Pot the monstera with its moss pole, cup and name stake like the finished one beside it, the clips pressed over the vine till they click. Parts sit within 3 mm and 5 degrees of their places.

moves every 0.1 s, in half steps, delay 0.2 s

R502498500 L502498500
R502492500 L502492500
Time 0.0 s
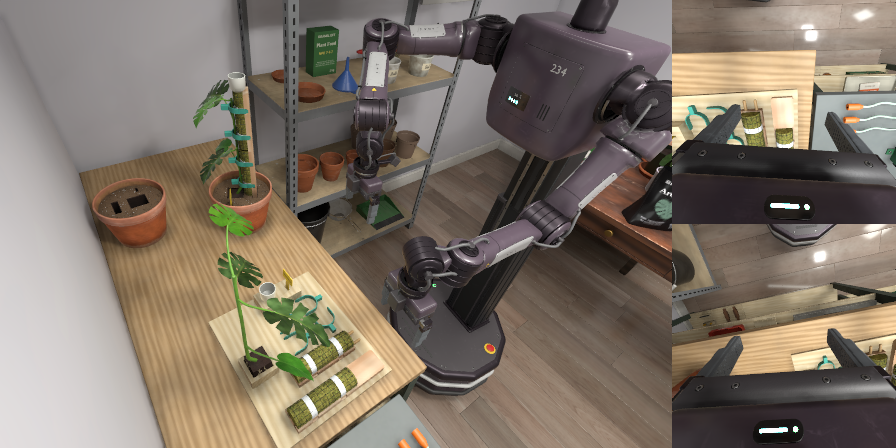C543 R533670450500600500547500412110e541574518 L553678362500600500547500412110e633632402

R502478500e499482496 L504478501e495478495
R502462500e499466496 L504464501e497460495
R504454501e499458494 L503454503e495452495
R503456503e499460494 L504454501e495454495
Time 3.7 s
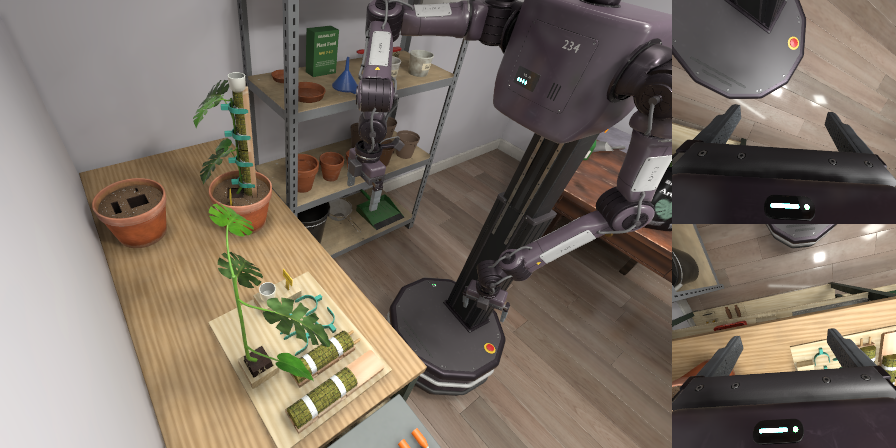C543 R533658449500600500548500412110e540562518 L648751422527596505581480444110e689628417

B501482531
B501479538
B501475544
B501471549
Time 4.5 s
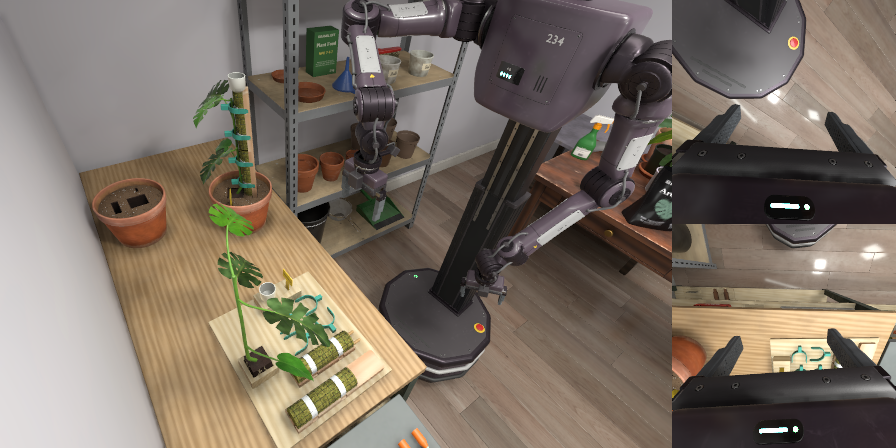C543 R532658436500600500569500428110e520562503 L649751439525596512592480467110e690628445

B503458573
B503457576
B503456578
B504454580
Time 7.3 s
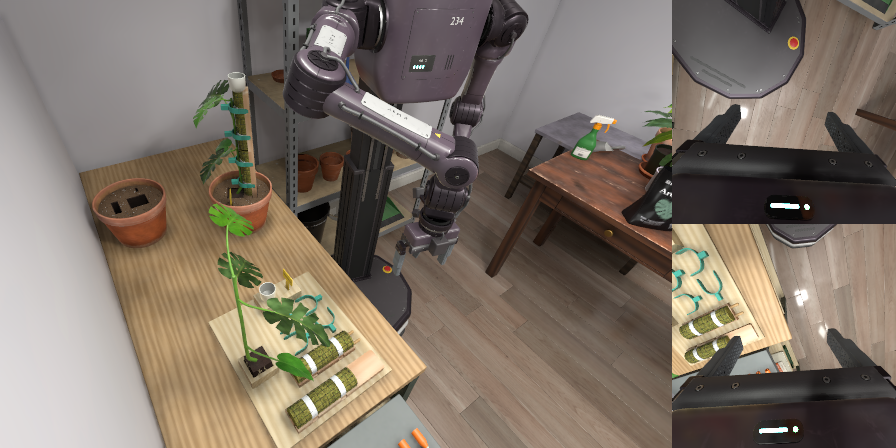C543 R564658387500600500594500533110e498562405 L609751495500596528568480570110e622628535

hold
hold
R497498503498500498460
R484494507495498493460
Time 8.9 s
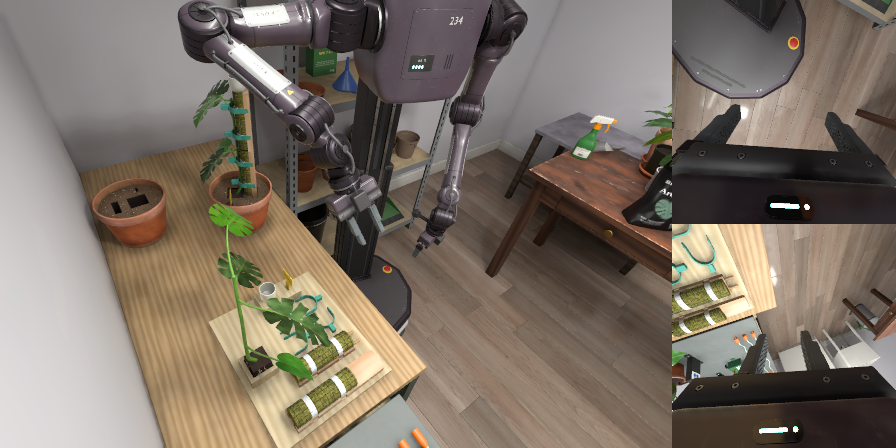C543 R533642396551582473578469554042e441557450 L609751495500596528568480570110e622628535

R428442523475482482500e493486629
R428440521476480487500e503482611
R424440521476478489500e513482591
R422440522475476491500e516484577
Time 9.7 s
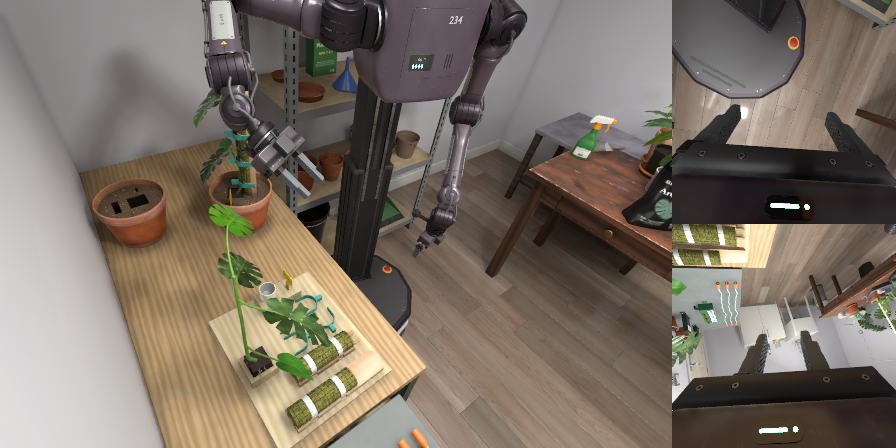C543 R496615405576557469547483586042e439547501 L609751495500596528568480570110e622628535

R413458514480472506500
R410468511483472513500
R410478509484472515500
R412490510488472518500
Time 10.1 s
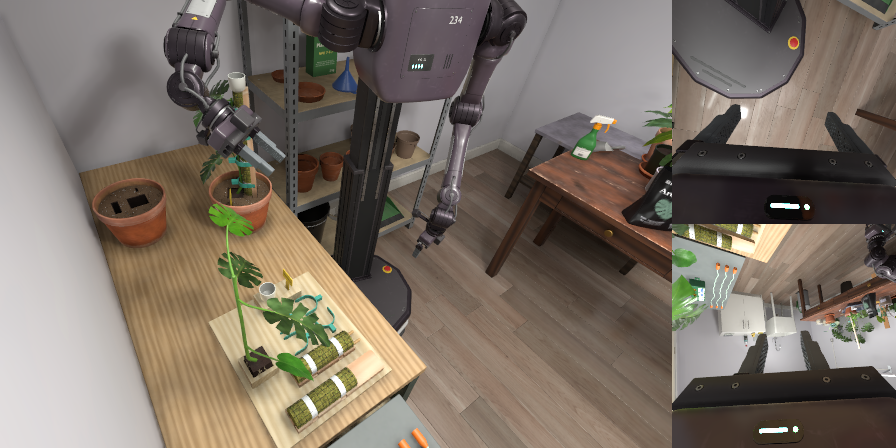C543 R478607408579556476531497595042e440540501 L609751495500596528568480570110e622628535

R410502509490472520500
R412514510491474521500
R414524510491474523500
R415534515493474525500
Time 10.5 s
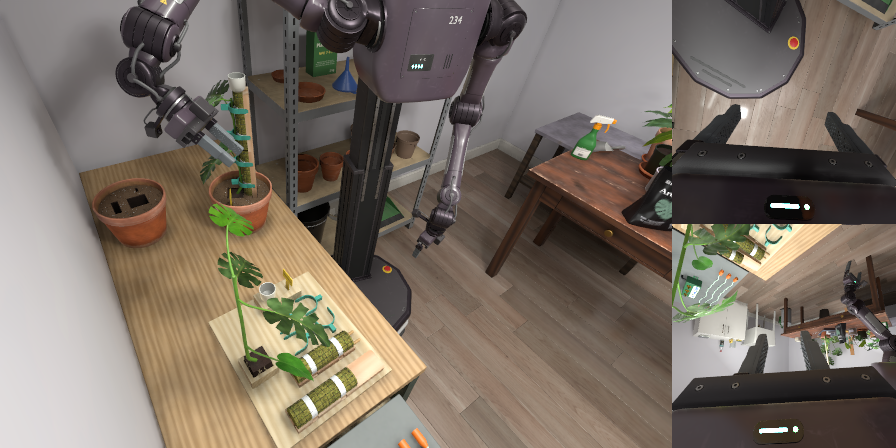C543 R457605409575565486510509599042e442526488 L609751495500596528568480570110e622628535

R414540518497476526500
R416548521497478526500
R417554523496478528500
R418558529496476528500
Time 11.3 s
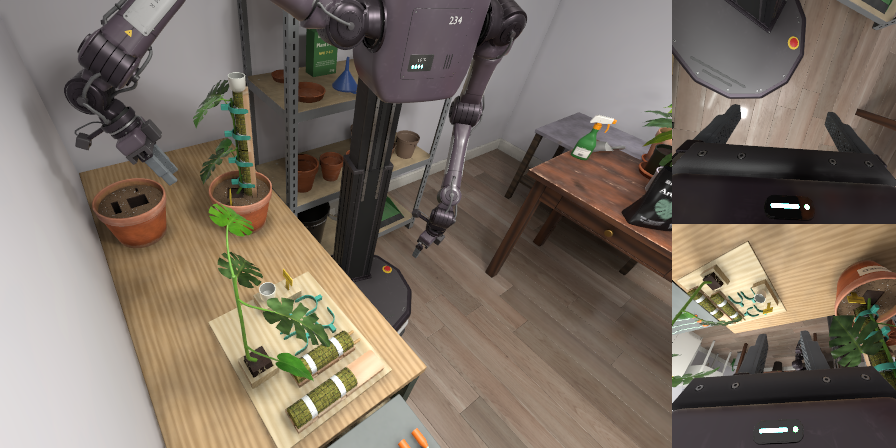C543 R419627417546589504468512594042e446521461 L609751495500596528568480570110e622628535

R428562550496478528500
R429560554495476525500
R431558557493476525500
R434558560493476525500
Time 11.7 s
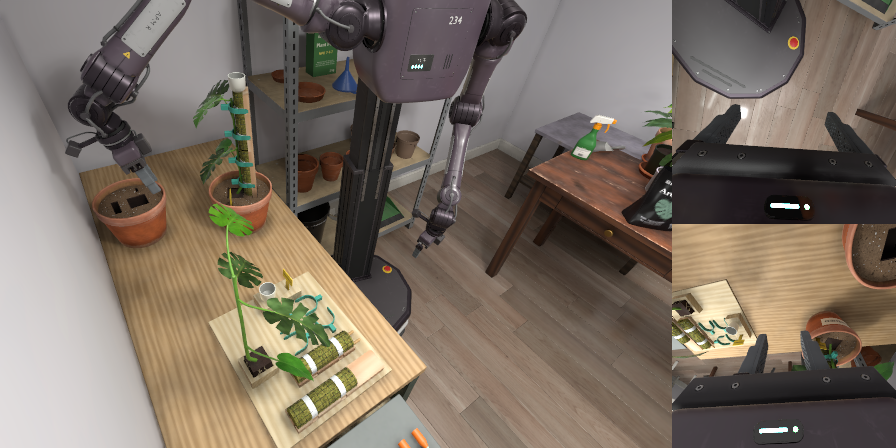C543 R402642427526596508450507586042e445527457 L609751495500596528568480570110e622628535

R437554564493476525500
R439548565491476525500
R444542562491476523500
R457532550494482517500
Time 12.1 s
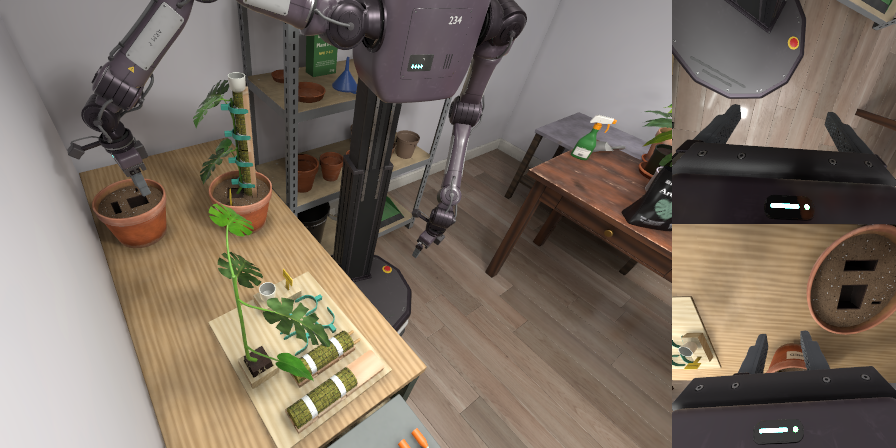C543 R386655440507600505433500575042e442533458 L609751495500596528568480570110e622628535

R472522537496488511500
R485510521496492507500
hold
hold
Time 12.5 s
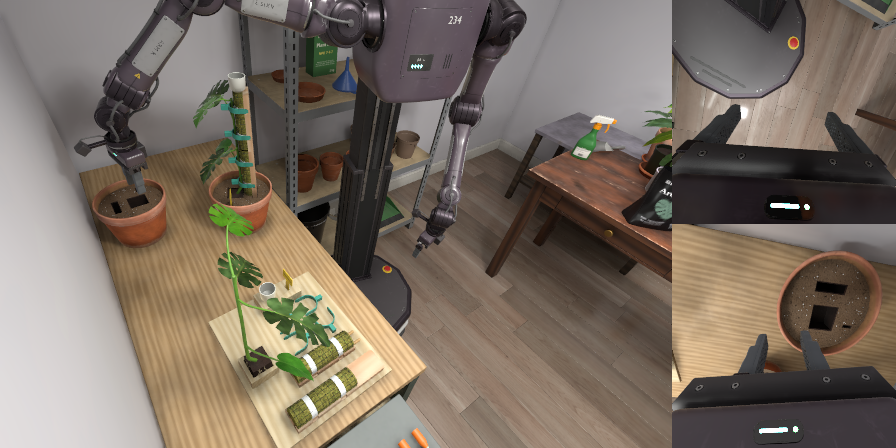C543 R377662450495600501424496565042e440539460 L609751495500596528568480570110e622628535

hold
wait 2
R503498503
R503496505
hold
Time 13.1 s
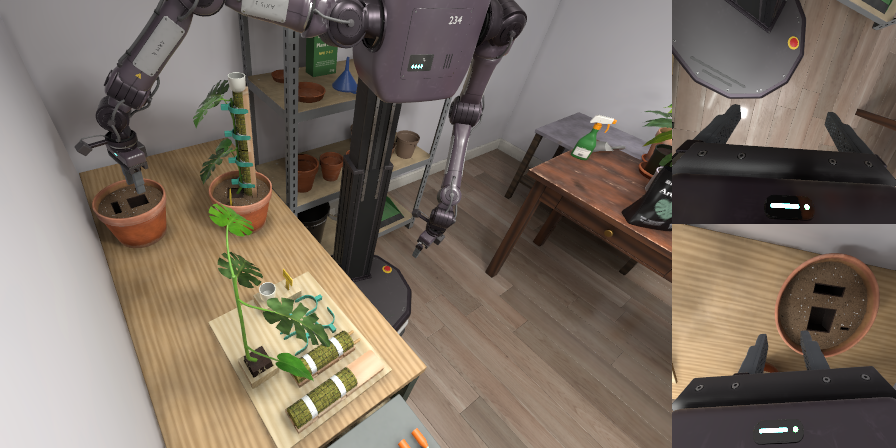C543 R377662450494600500424495565042e440539460 L609751495500596528568480570110e622628535

hold
hold
R504524501
R506548499498498500500
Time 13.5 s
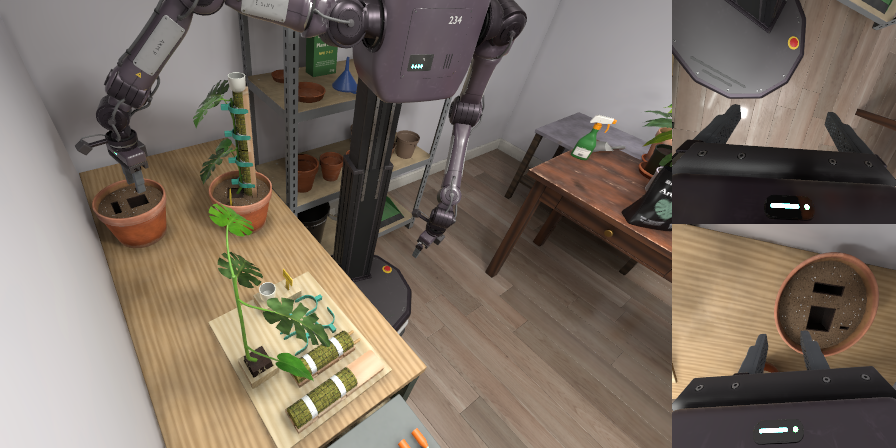C543 R377661450494600500424495565042e440538461 L609751495500596528568480570110e622628535

R509558496496498499500
R509558496496498499500
R508554500496498499500
R506548499
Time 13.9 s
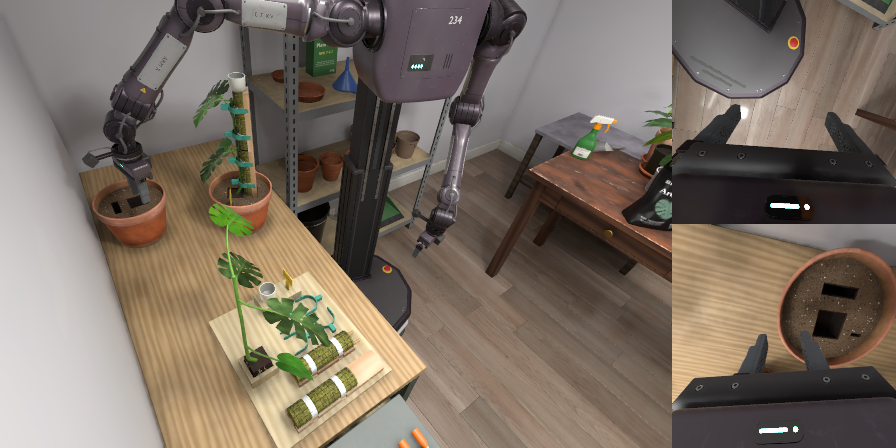C543 R378672450495600499424497564042e439546459 L609751495500596528568480570110e622628535

R506540499498498500500
R504532499
R502528502
R502528502
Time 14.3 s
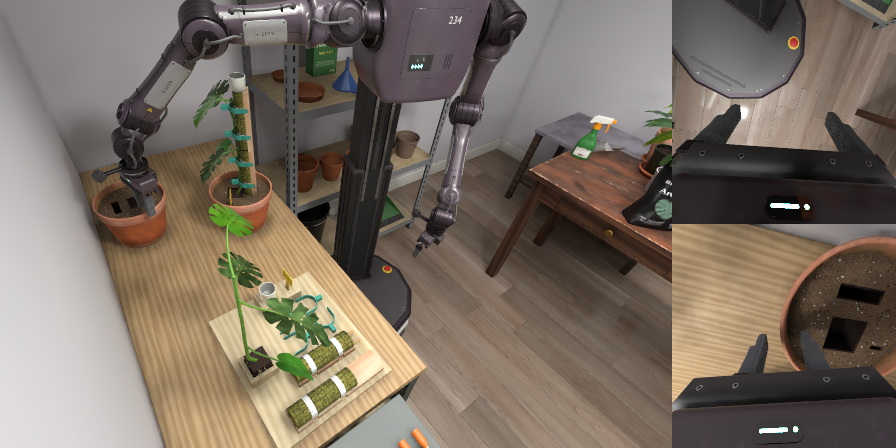C543 R379683449496600497422499563042e439560456 L609751495500596528568480570110e622628535

R503516503
hold
hold
hold
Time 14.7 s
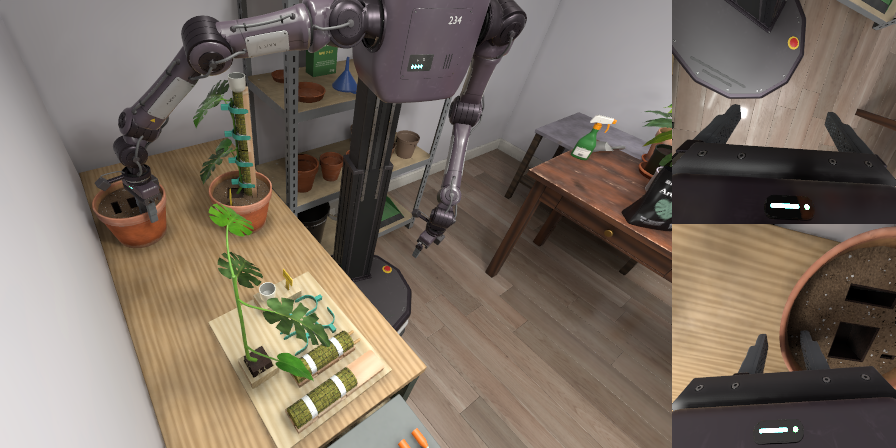C543 R379688449496600497422499563042e440566455 L609751495500596528568480570110e622628535

hold
hold
hold
R502496500
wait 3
R504498501500500502460
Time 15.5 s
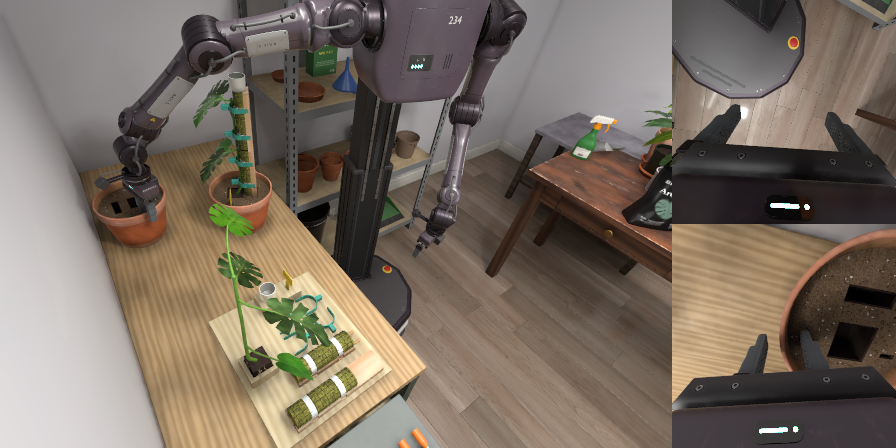C543 R379687449496600497423499563042e440565455 L609751495500596528568480570110e622628535

R502498500500500502460
R502498502500500500460
R503498503
R503498503500500500466
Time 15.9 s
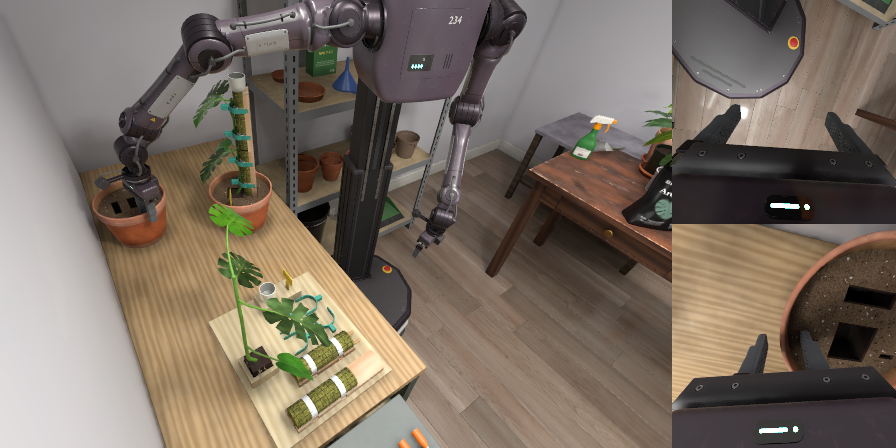C543 R379687449495600497423498563033e440565455 L609751495500596528568480570110e622628535

hold
R502496502
hold
hold
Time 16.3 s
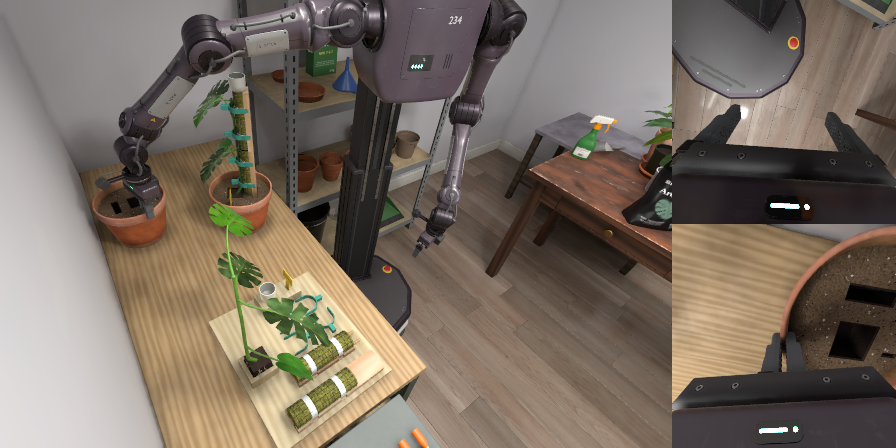C543 R380688449496600497423499564005e440565455 L609751495500596528568480570110e622628535

hold
hold
hold
R508496481500498502500
R517496461500500502500
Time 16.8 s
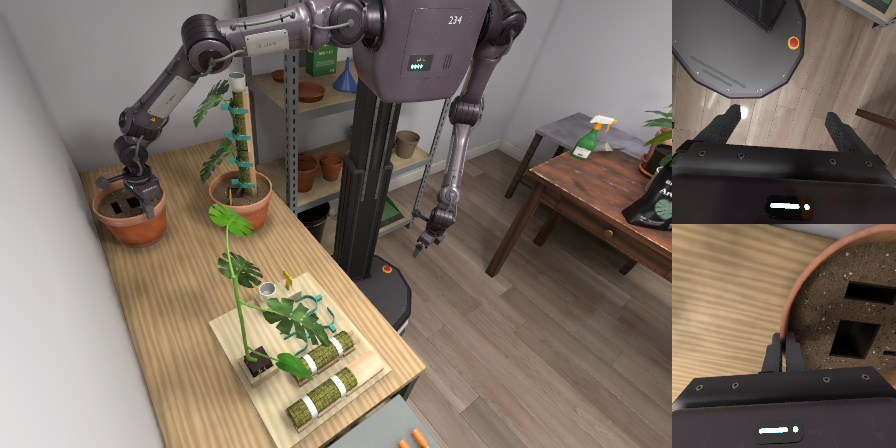C543 R380688449496600497424499565004e440565455 L609751495500596528568480570110e622628535

R526494444500500502500
R531494439500500502500
R531494439500500502500
R531492439500502502500
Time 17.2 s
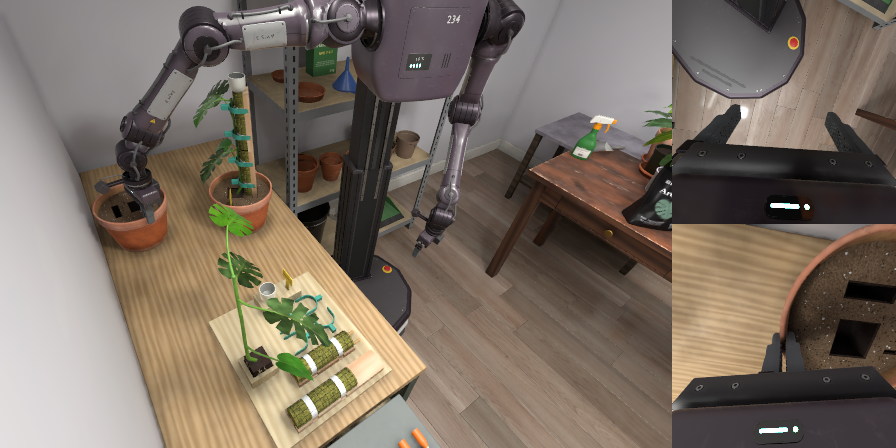C543 R383688442496600497426499568004e440560455 L609751496500596528568480570110e622628535

R531492441500502502500
R531492443500502502500
R531492443500502502500
R531492441499500504500
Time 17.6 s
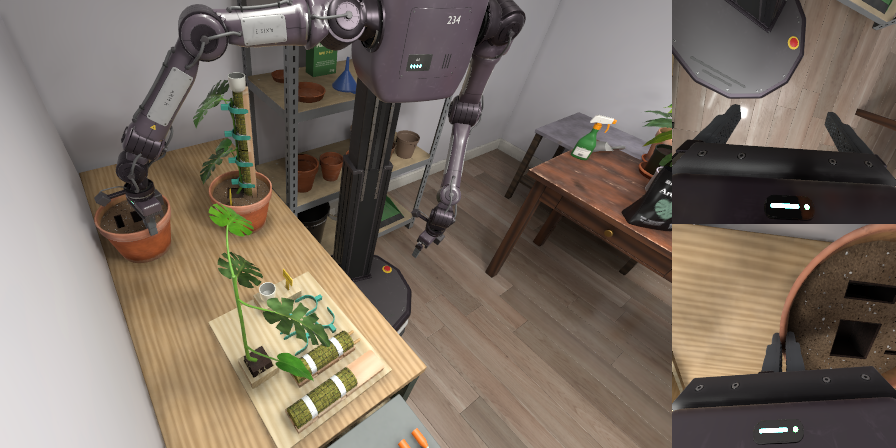C543 R388688432497600497429499571004e440559454 L609751495500596528568480570110e622628535

R531492441499500504500
R531492441499502504500
R533492442500504502500
R533492444500504502500
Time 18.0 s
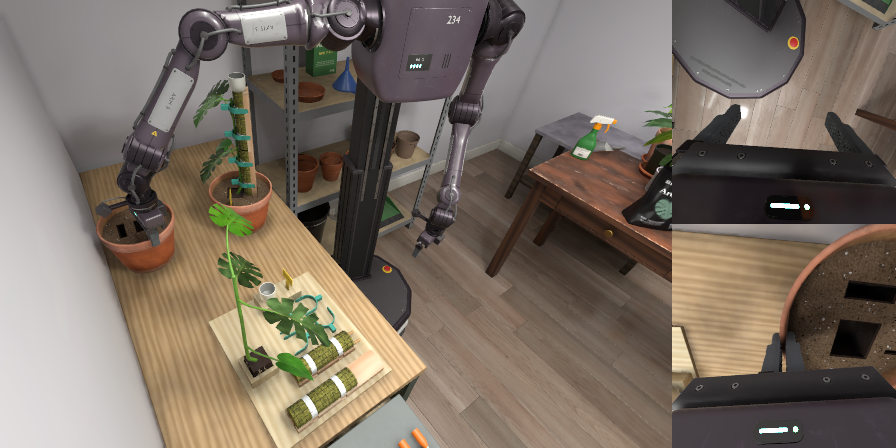C543 R393688422496600498431499573004e440560453 L609751496500596528568480570110e622628535

R535492442500502502500
R535492444502502502500
R535492442500504502500
R535492442500504502500
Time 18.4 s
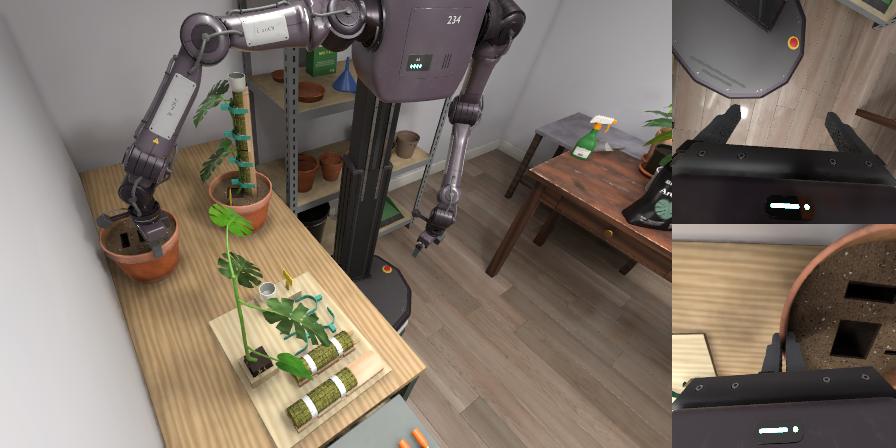C543 R399688411496600497435499576004e441562451 L609751496500596528568480570110e622628535

R536492444502504502500
R537492442500502502500
R536492444500502502500
R536492444500504502500
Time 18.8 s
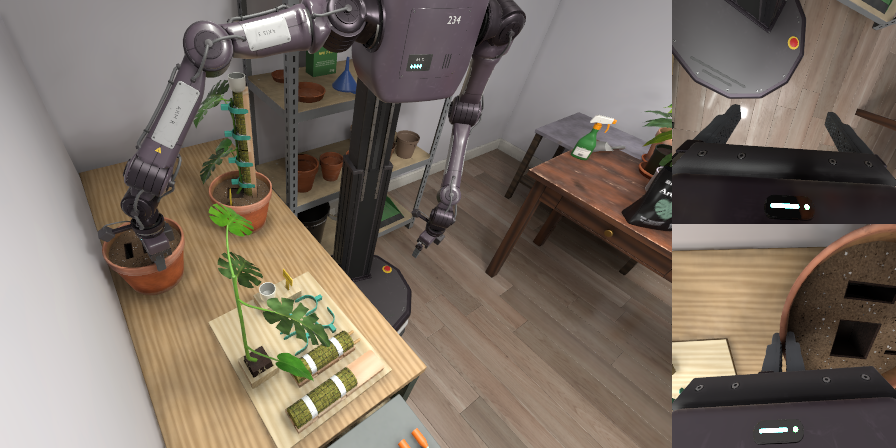C543 R405688401496600498438499579004e443565447 L609751495500596528568480570110e622628535

R538492447502504502500
R538492445502504500500
R538492445500504500500
R538494447500504502500
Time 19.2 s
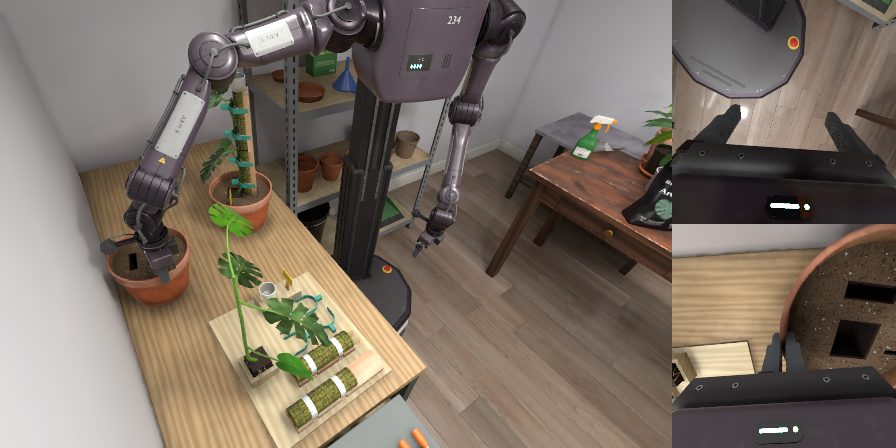C543 R410688391495600498442499581004e446569442 L609751495500596528568480570110e622628535

R538494449500504502500
R534494454
R527494469
R515494487502500502500
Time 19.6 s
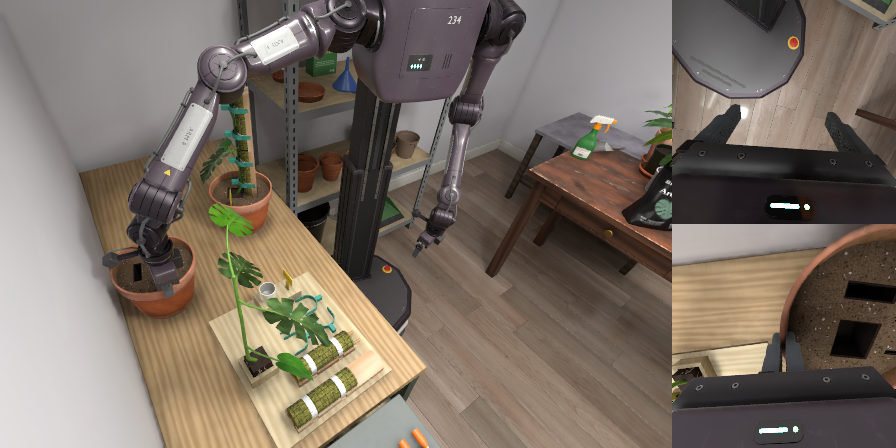C543 R416688381495600498445499583004e452573436 L609751495500596528568480570110e622628535

hold
hold
R509494496502500502531
hold
hold
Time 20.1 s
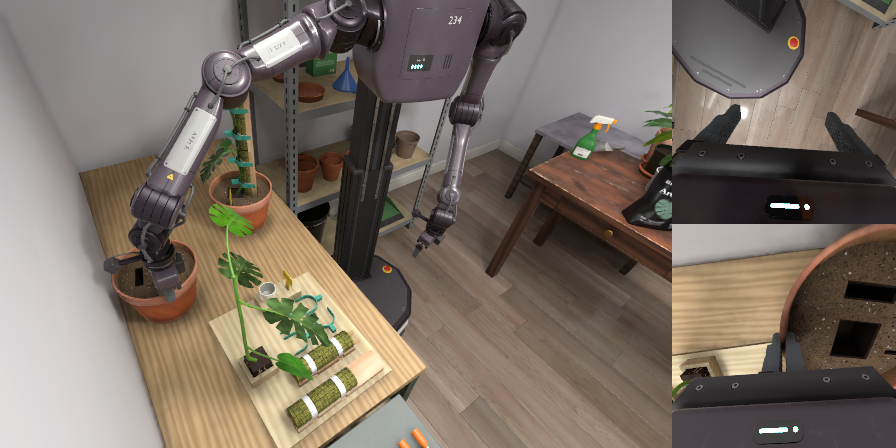C543 R417688379495600498445499584004e454575434 L609751495500596528568480570110e622628535

hold
hold
R503494503
R501472506
R501446506500500500500
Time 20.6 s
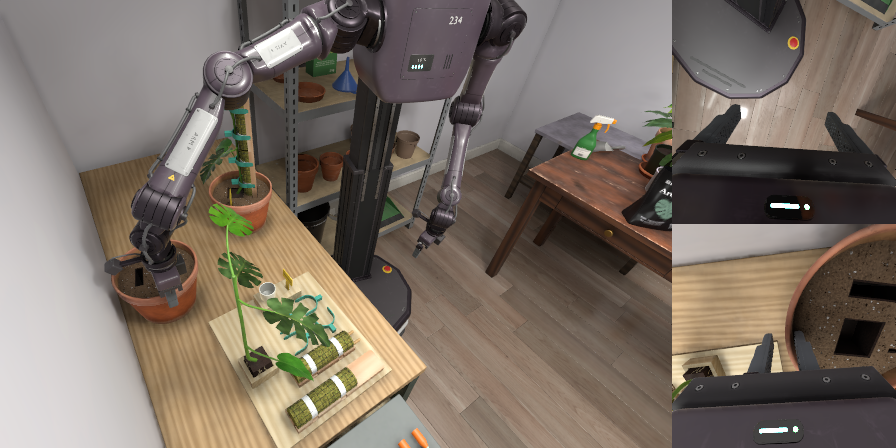C543 R419687377495600498445499584034e454575433 L609751495500596528568480570110e622628535

R506434509498504498500
R513438515499512496500
R521464525499522494500
R528492533498530491500
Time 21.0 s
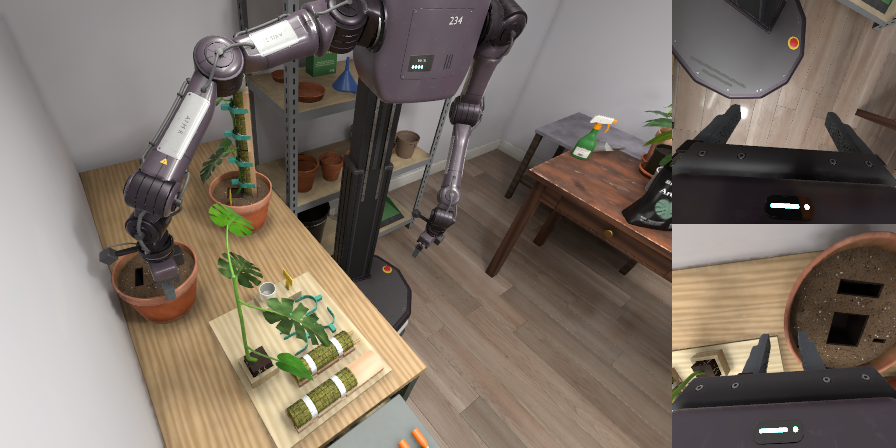C543 R419676379495600498447499585035e447566440 L609751495500596528568480570110e622628535

R532502540496534491500
R537498545496536491500
R542492552498536491500
R547488555498536491500
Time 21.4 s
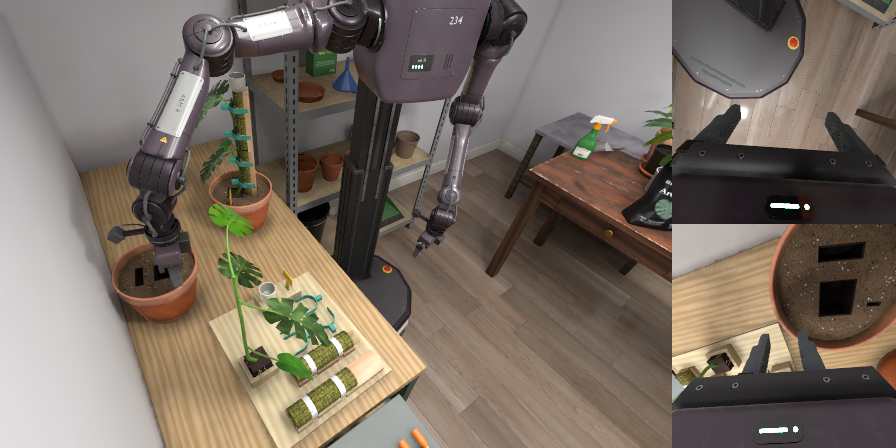C543 R425674386501600496469504595035e442560449 L609751495500596528568480570110e622628535

R553482558500536492500
R558476562500536492500
R565468561499534494500
R571460560501534494500e491468560
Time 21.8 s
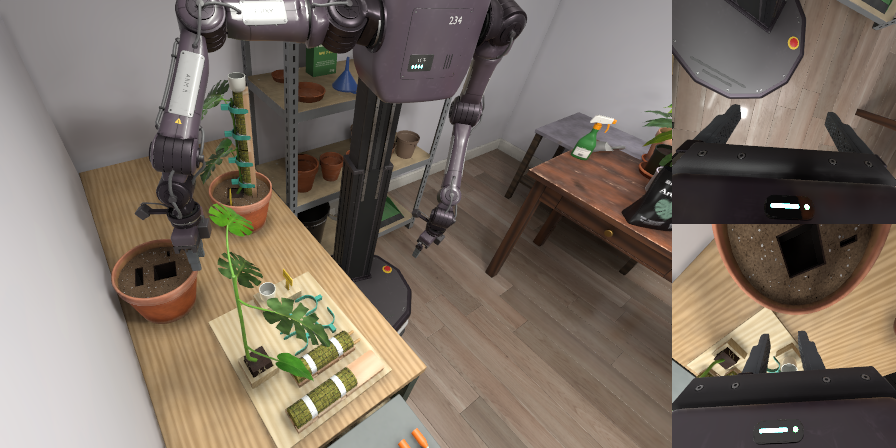C543 R434672396505600495493506600035e439553457 L609751495500596528568480570110e622628535

R574454557504536493500
R577450551504536493500
R579446541503536495500
R582444530503536495500
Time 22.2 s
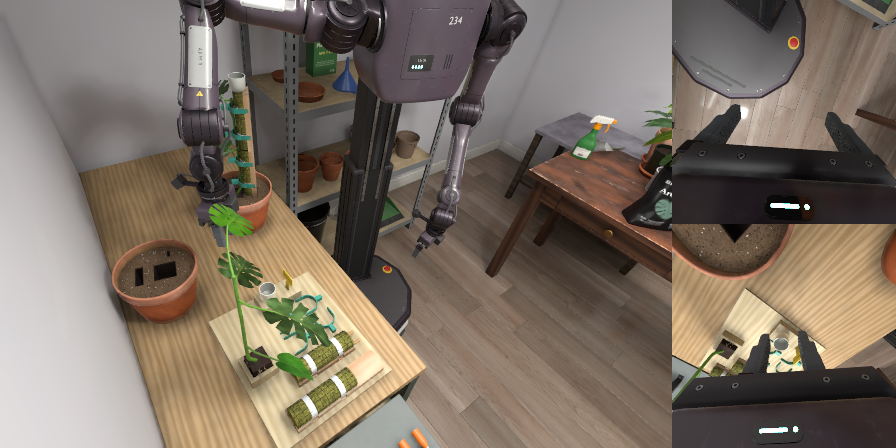C543 R451662411508599493524504597035e437543473 L609751495500596528568480570110e622628535

R577444521505536495500
R574444510506536493500e499506516
R571444501504536493500
R568444496503536495500
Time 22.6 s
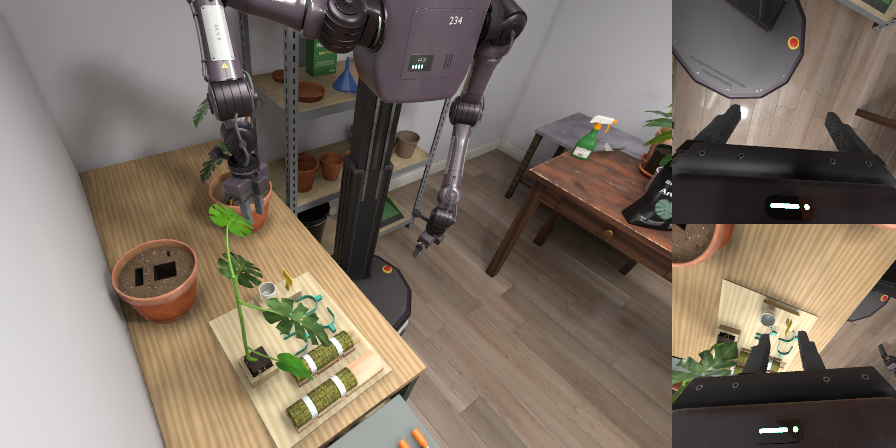C543 R466651416509599493547501588035e437541479 L609751495500596528568480570110e622628535

R564442497504534493500
R560442497502532492500
R547452500499526494500
R534464503499518496500
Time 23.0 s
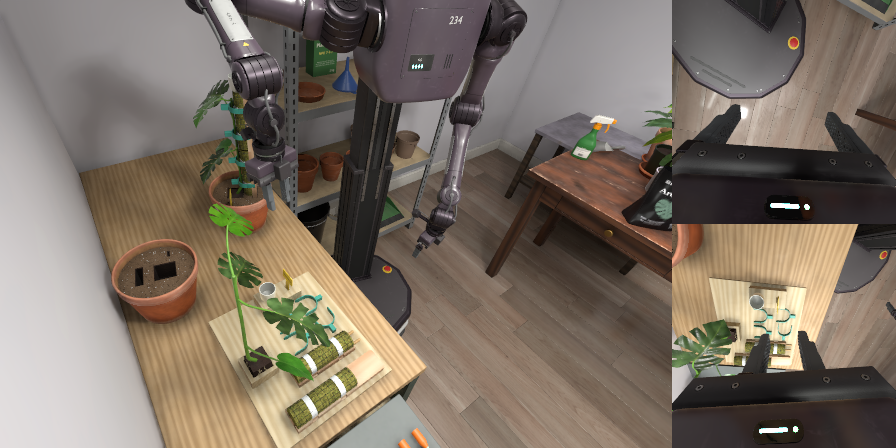C543 R481639416513599493569496572035e437543479 L609751495500596528568480570110e622628535

R517480506501510496500
hold
hold
hold
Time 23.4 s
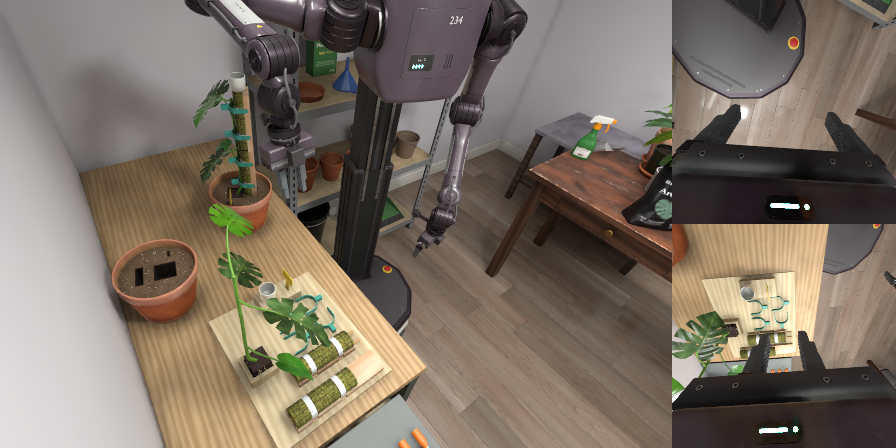C543 R489631416515598491579493561035e436544480 L609751495500596528568480570110e622628535

R503498503
R503498503
B503502498
B510508492
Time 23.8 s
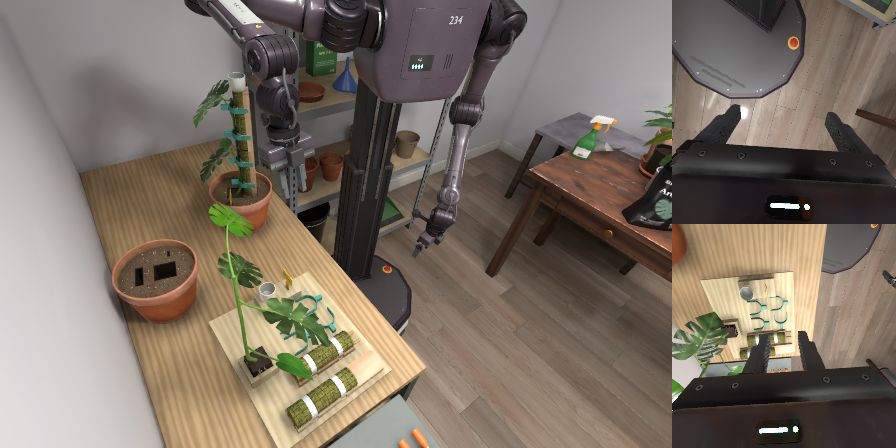C543 R489631416515598491579493561035e436544480 L609751495500596528568480570110e622628535

B521515484
B531522476
B540528471
B546532466
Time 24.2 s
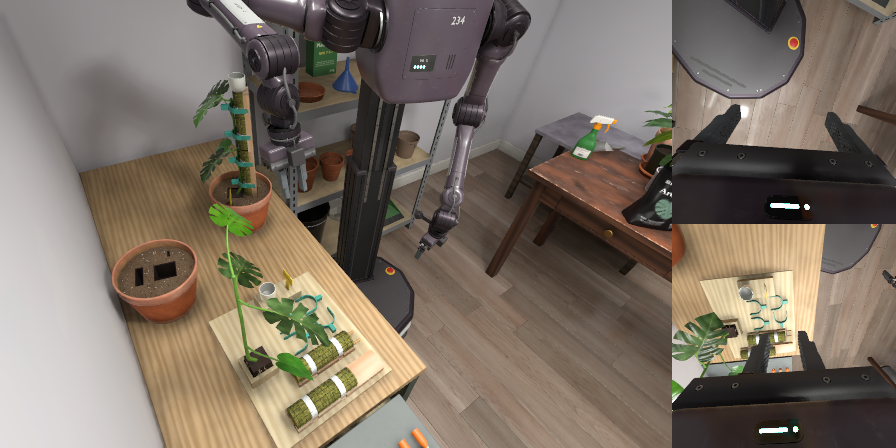C543 R491631415516598490581493558035e443544479 L614751490501596527571480568110e631628526

B550534463
B550534463
B548532465
B542529468
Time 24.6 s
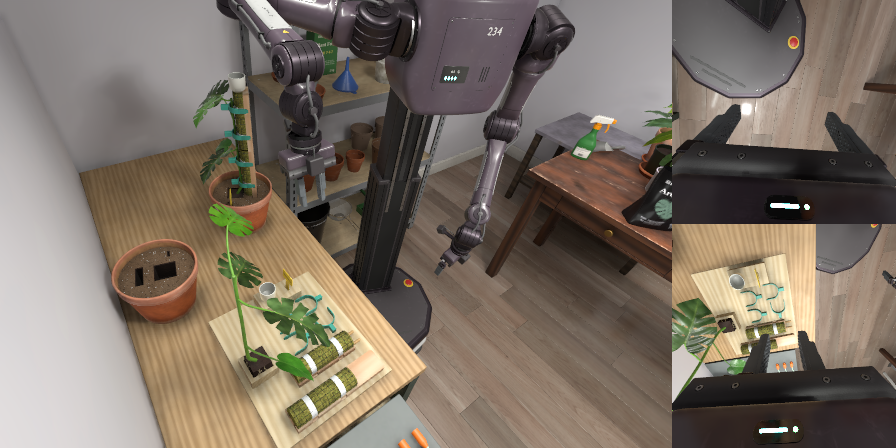C543 R501631407514598489586493551035e456544477 L630751471503596528577480561110e647628508

B535524473
B526518480
B516511488
hold
